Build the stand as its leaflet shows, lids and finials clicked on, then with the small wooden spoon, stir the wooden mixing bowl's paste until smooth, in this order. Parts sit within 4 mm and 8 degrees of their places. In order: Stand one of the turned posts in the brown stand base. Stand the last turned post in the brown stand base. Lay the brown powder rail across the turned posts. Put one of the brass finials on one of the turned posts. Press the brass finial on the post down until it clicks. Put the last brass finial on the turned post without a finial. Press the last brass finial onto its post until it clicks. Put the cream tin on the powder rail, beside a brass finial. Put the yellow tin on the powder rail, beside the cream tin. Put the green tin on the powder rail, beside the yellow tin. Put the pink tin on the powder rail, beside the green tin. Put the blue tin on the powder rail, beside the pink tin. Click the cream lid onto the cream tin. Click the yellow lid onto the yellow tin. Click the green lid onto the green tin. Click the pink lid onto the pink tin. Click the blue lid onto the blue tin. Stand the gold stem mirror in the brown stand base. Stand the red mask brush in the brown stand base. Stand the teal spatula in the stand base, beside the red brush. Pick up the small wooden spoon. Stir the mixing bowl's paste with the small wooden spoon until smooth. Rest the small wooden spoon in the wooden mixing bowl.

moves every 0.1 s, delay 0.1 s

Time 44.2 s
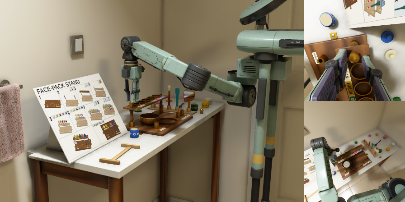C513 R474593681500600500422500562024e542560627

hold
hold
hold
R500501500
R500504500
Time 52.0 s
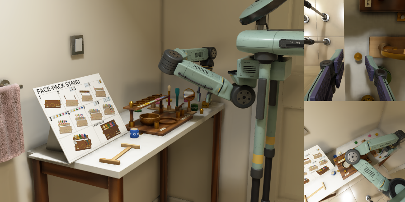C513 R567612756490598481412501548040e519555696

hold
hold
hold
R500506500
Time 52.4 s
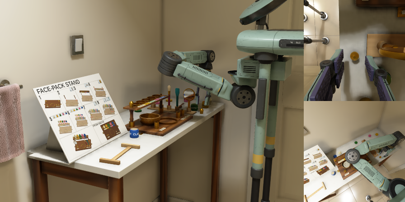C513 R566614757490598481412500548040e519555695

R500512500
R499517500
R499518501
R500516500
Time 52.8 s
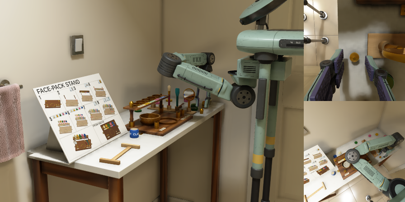C513 R566619757490598481412500548040e518558696

R501513500501500500500
R500508500
hold
hold
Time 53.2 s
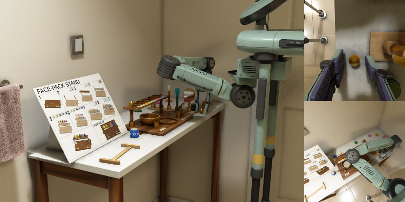C513 R566624757490598482412500548040e517559696

R500499500500500500472
hold
hold
hold
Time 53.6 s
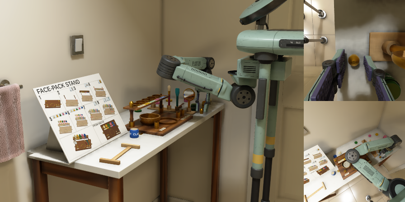C513 R566624757490598482412500548028e517559696

hold
hold
hold
hold
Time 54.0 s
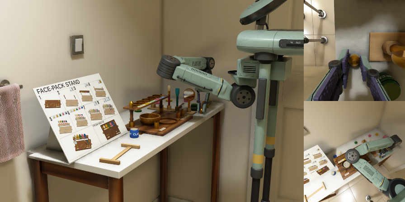C513 R566624757490598482412500548020e517559696

R500499500500500500490
R500490500
R500478500
R500463500
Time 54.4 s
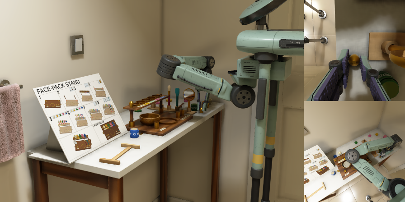C513 R566619757490598482412500548019e518557696

R500452500
R499444499
R496442499
R486445497
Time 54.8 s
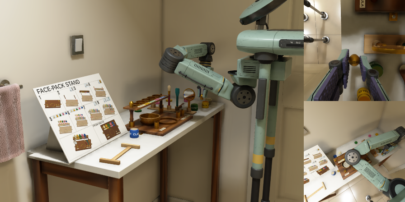C513 R565598757490598483412500548019e521549693

R474452496499498500500
R459465493499496500500
R449480491499495501500
R443492490500494501500e498505474
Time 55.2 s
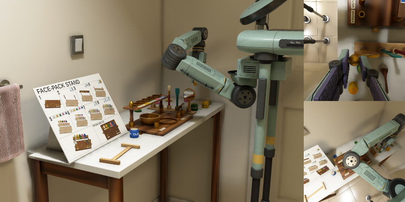C513 R551583754492598482410500544019e522548685

R441497491500494501500e501500474
R440498490500494501500e503498476
R439499490500495501500e503499481
R442500490500495501500e503499486
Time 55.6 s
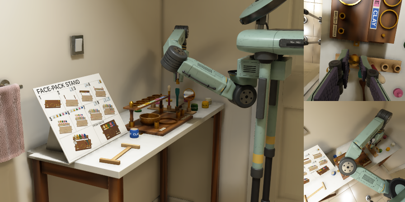C513 R527582751493598481407501537019e522548676

R446501491500495501500e502500491
R462507494500496501500e499503495
R477513496
R491511498
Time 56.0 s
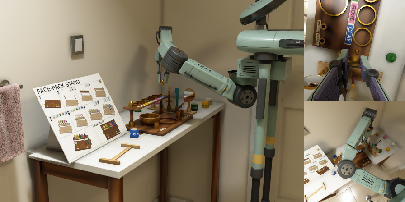C513 R511584748494598481405501532019e522549673

hold
hold
hold
R501508501499500501500
R501517501
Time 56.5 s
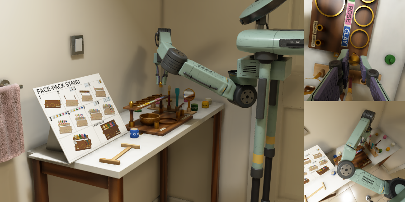C513 R510585748493598481405500532019e522550673

R501521500
R500519500
R500515500
R500512500
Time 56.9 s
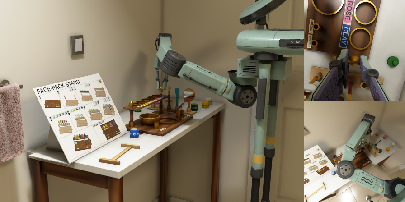C513 R510593748493598480405499532019e521553672

R500506500499500500500
hold
R500500500500500500500
hold
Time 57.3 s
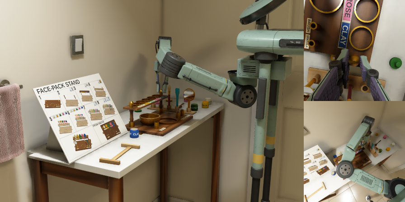C513 R510596748493598479405500532019e520554672

R500500500500500500510
hold
hold
hold
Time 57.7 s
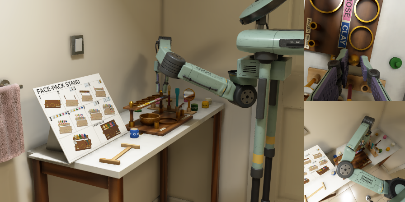C513 R510596748493598479405500532029e520554672

R500499500501500500500
R500498499503500499500
R500497498506500498500
R499495498510500496500
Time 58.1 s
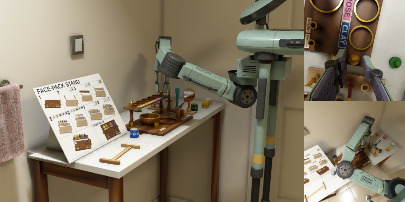C513 R511595748494598482405500532029e520555670

R499493498513500496500
R499494498512500496500
R500496498508500497500
R500498499504500498500
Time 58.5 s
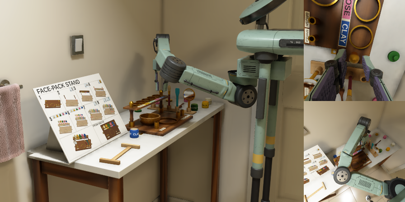C513 R510593747499600498405500532030e521559662

hold
hold
R500500500500500500483
hold
